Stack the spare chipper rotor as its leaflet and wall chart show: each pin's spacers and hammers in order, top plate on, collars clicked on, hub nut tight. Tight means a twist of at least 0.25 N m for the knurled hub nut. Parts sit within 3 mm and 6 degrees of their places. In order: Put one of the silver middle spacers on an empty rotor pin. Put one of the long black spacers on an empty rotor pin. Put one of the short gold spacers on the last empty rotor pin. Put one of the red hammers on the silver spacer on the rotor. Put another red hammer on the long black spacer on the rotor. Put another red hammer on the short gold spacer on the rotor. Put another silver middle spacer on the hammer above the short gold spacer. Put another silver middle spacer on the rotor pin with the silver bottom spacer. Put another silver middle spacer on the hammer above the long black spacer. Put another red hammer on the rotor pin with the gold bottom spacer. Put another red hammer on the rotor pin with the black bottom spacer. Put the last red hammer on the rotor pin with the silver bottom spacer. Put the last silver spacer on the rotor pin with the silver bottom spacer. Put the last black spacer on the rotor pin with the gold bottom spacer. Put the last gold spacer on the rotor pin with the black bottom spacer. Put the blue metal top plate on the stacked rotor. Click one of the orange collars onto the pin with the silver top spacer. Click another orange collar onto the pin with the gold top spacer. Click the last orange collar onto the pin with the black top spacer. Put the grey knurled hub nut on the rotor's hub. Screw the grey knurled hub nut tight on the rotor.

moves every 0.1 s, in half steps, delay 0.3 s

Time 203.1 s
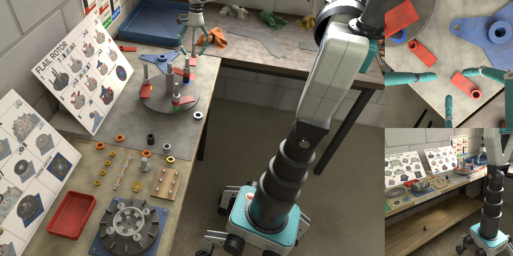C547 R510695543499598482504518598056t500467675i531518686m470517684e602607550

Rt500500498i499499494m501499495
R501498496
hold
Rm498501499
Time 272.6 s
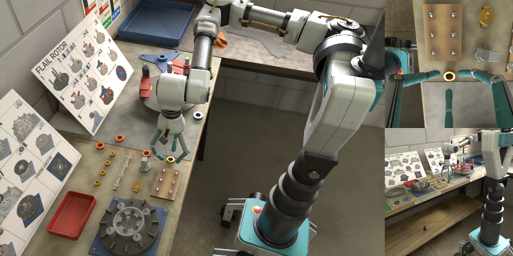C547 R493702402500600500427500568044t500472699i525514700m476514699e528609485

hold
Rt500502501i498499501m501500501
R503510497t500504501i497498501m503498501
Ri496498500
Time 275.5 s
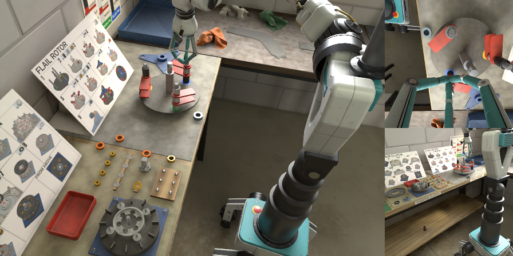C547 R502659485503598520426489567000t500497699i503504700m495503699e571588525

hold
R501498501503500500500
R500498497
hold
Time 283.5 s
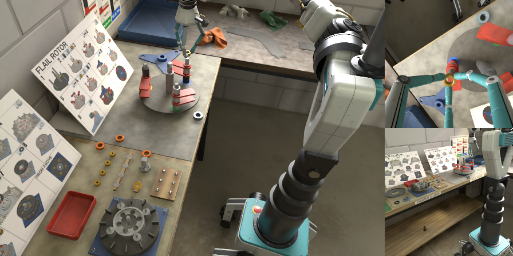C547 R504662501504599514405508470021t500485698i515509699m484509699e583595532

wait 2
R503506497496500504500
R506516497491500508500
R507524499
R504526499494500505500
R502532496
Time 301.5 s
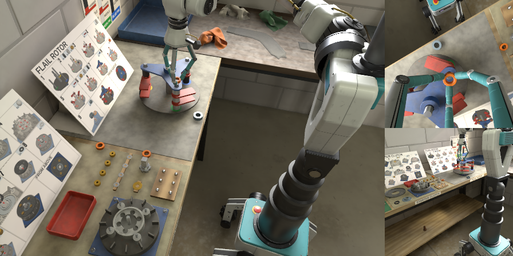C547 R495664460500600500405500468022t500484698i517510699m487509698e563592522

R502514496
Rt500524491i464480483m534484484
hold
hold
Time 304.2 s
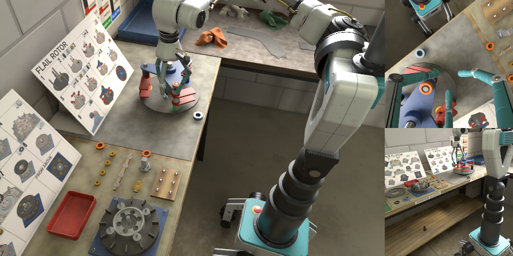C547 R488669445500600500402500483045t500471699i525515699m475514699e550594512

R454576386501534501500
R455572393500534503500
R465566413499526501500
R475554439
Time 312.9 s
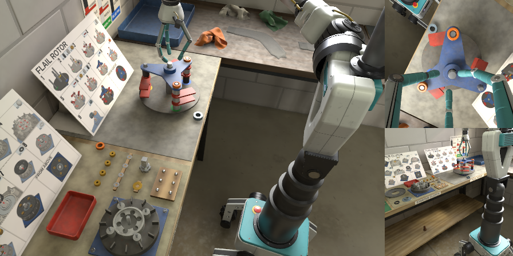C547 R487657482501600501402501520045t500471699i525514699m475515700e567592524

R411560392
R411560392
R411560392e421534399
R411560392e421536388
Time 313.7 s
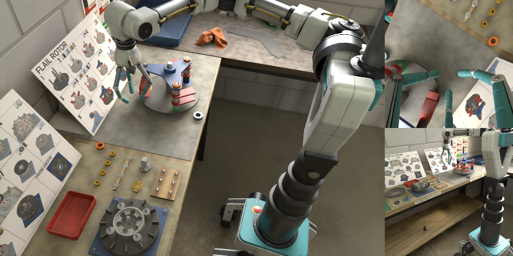C547 R455676445502600500402502520045t500471699i525514699m475515700e533601492

R421556402e463546329
R434552420501500504500e475544334
R451548439e489542346
R472532463
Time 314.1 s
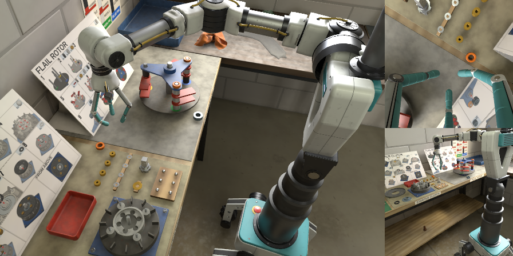C547 R440687427502600500402502520045t500471699i525514699m475515700e521608468

hold
R499504496500500503500
R503498500
hold
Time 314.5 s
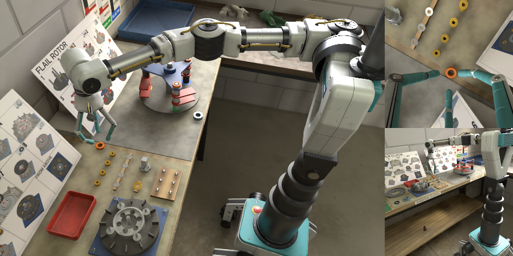C547 R430696415501600500402501520045t500471699i525514699m475515700e518615441

hold
hold
hold
R507498499
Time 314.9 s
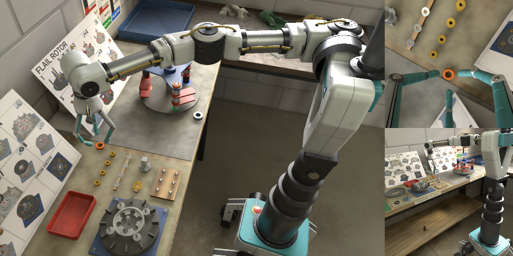C547 R429696415500600500402500520045t500471699i525514699m475515700e518615440

hold
hold
hold
R506514500
R506530500
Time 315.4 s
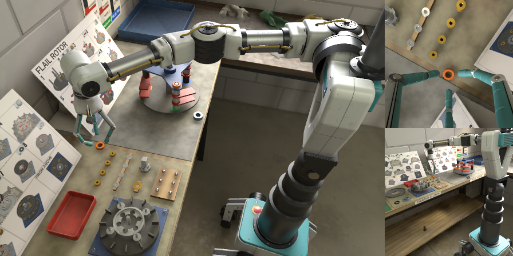C547 R430696415500600500402500520045t500471699i525514699m475515700e518615441

R506544500
R504542499
R506528497
hold
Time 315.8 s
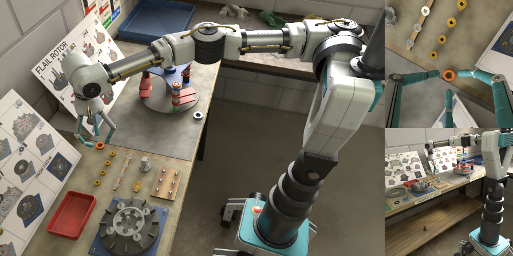C547 R430699415500600500402500520045t500471699i525514699m475515700e518616441

hold
hold
hold
R504500499t500505500i496497500m505497500
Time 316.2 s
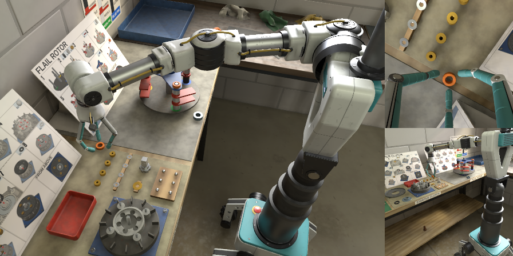C547 R430704415500600500402500520045t500471699i525514699m475515700e519620439

Rt500510500i491495500m510494500
Rt500511500i490494500m510494500
Rt500503500i495498499m505497499
Rt500512496i484491494m516491494
Rt500522491i472484487m528484487
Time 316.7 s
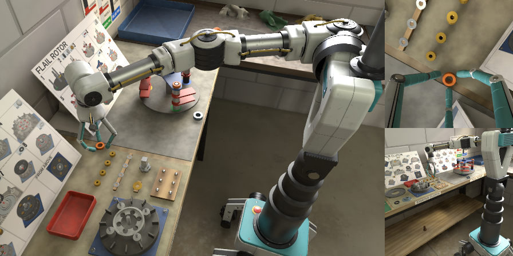C547 R430705415500600500402500520034t500477699i521512699m480512700e519620439

Rt500527489i466480483m534481483
Ri465480483
R506490497t500524491i465479483
R506480500
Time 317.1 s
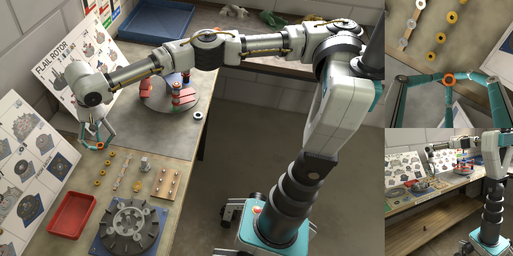C547 R430705415500600500402500520023t500483698i516509699m485509699e519620439

R511462512
R517446528
R532430560e506454621
R546424590e519446647
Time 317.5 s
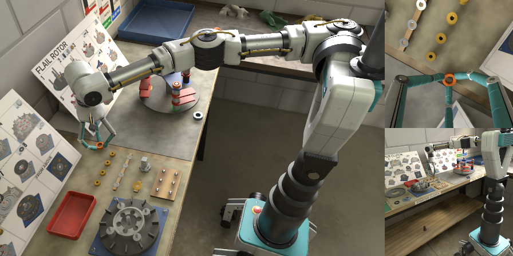C547 R430704415500600500402500520022t500484697i516510699m485508698e519620440

R557422615e529448659
R562424624i466478483m534483484e543452650
R562426627e550458637
R561426625e555462622
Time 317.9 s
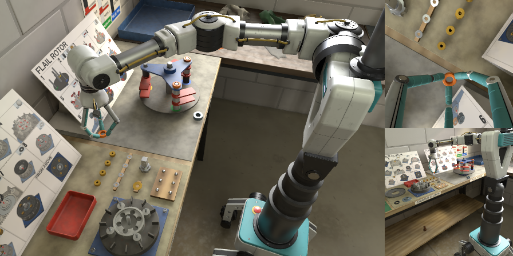C547 R434694423500600501402499520022t500484697i516510699m485508698e520612459

R561428625e558466609
R560428624e562466600
R560428624e566466592
R560428624e572466586
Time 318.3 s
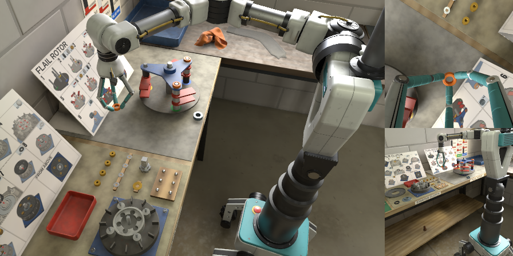C547 R444681445499600500402499520022t500484697i517509699m486509698e528604485

R560430624
R558436619
R551458602
R540482577500500500500t500523492i464480483
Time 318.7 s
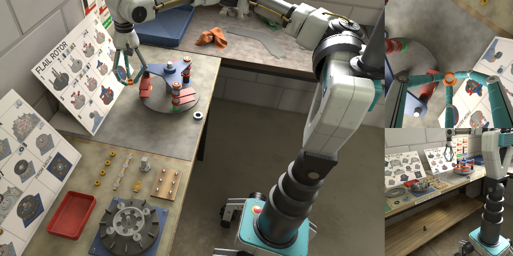C547 R454669467499600500402499520022t500484697i517509699m486509698e540598502

R523498544
R510500518
R504498502501500499500
hold
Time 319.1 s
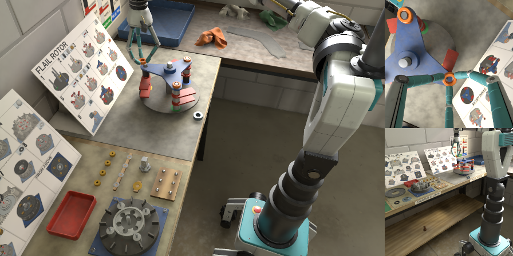C547 R463662486499600500402499520022t500484697i517509699m486509698e551595513

hold
hold
R500498497
R500500497
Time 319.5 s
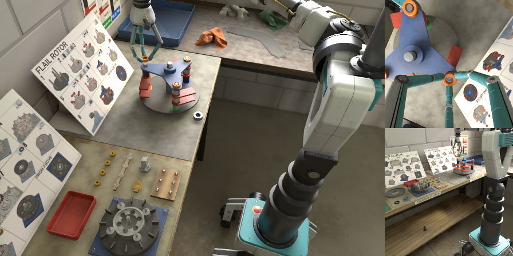C547 R464662488500600500402500519022t500484697i517509699m486509698e553596515

R500510497498500504500
R501522499498500507500
R503530500i464480482m533484484
R501530499e507514507
R500526497e503510503
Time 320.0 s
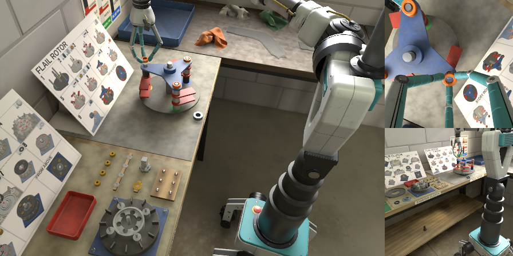C547 R464663488499600500402499520022t500484697i517509699m486509698e553596515

R500522497e501508501
hold
hold
R500506497
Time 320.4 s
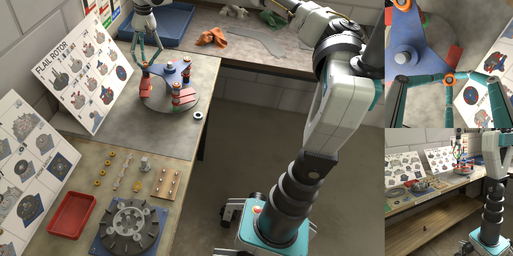C547 R464668489497600499402497520022t500484697i516509699m486509698e554598516

R500504497
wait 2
R500498497
R500494497
hold
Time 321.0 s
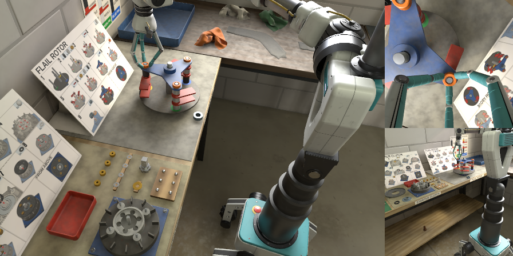C547 R464669489497600499402497520022t500484697i517509699m486509698e554599517

R502494496t501522492i463480481m534485484
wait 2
R502496496t501517494i471485487m526488489
Rt500506498i490495497m509496497
R502498496t500499500i501500500m499500500
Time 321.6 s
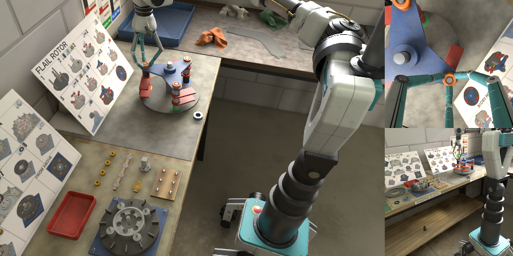C547 R464669489497600499402497520022t500484697i516509699m486509698e554598516

Rt500499500i501501500m499501500
R500498497t500499500i501501500m499501500
R500494497t500498500i502501500m499501500
R504474496t500494500i505502500m494503500
R513448491t500485501i509505500m489506500
R538424477500510500500t500489501i508505500
R565414458501518501500t500494501m494503500
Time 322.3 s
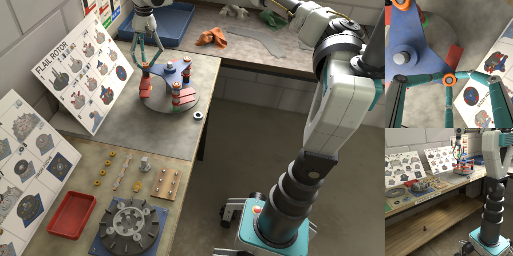C547 R464669489497600499402497520028t500480698i519511699m483510699e554598516

R594426440501528501500
R614446430501532501500e563468535
R625476423500534500500e563476535
R629496422499534501500e563488535
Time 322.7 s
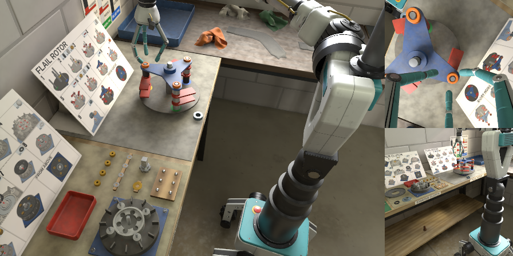C547 R468659485496600499403497524052t500467699i528516699m472516699e557594518

R628520421499536501500e552498528
R625536423499538501500
R616558429500534500500
R606580435500530500500
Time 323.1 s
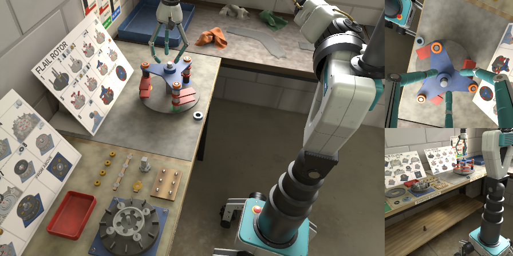C547 R488652474494600501409494542053t500467699i529516699m472516699e568589524

R582604448500522500500
R562622461497518500500e505558512
R537634475e501566510
R522634486e498570507
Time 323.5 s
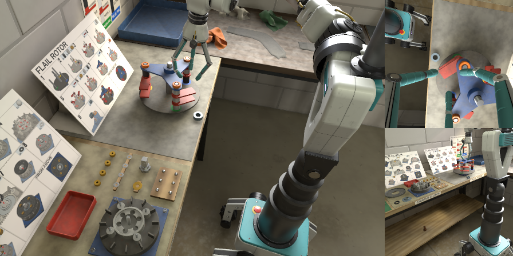C547 R508661462493600503420493560053t500467699i529516699m471516699e574591528

R510610493e497560503
R507586493
R502548496
hold
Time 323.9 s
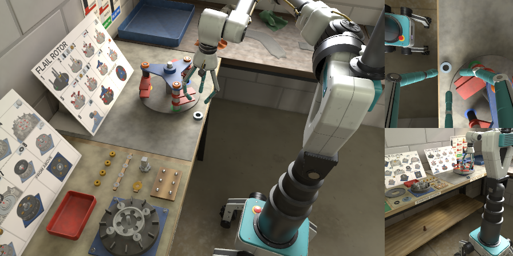C547 R516683457494600503425494566053t500467699i529516699m471516699e573601529

hold
hold
R501498499
hold
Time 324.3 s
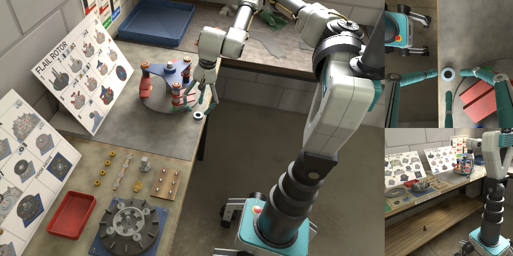C547 R517695456494600502425494566053t500467699i529516699m471516699e572608529

R499498499
hold
hold
hold
R500498497
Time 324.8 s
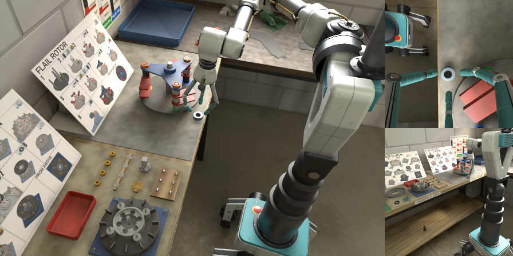C547 R517695457493600502425494566053t500467699i529516699m471516699e573608529

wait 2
R501518499504500499500
R503536497507500496500
R503548497507500496500
R500546497
R500532497
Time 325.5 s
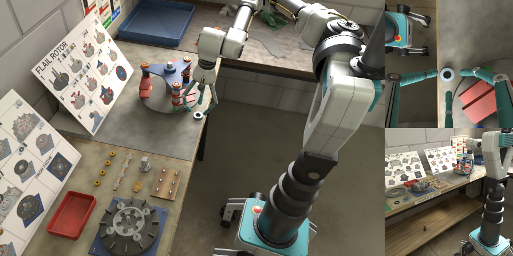C547 R516695457494600503425493566053t500467699i529516699m471516699e572608529

hold
R500502497
hold
hold
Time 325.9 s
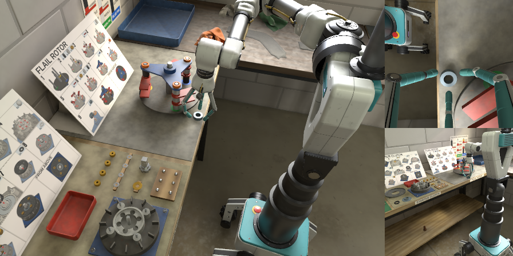C547 R517703457496600506425493566053t500467699i529516699m471516699e569612527

R501498499t500505500i496497500m504498500
R501500499t500510500i491495500m509495500
Rt500511500i490494500m510494500
Rt500502500i497499500m502498500
R500498497t500511497i486492496m514492496
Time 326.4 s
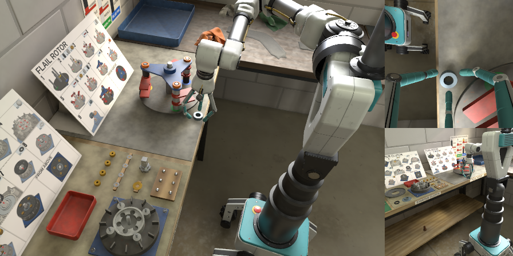C547 R517704457495600506425493566051t500468699i528516699m472516699e569613527

Rt500522492i473484489m527484489
Rt500529489i465480483m535480483
R500496497t500525491i470482486m530482486
R500488497t500518494i478485490m523485490
